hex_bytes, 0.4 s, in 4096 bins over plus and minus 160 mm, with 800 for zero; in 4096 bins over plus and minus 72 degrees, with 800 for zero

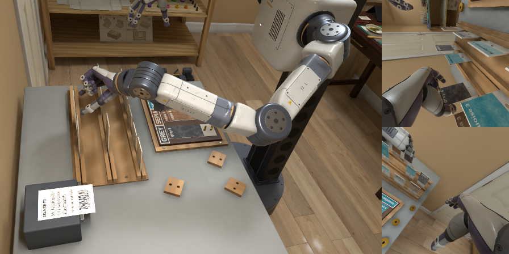R -46 539 1086, 0 100 0, -95 0 -30, 96, tips 15 -12 123, 21 106 124, 4 106 125, -13 107 122, -28 104 102. L -186 615 729, -74 64 -22, 28 0 -96, 42, tips 15 -7 125, 15 -86 125, 6 -43 74, -10 -40 66, -21 -39 60. Camera 731, 11 67 74, 99 -17 0

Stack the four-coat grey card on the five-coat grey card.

8008008008008008000008008008008008008008008008008008008008008008008037FC90E8008008008F7800800800800800800800800800800800800800800800
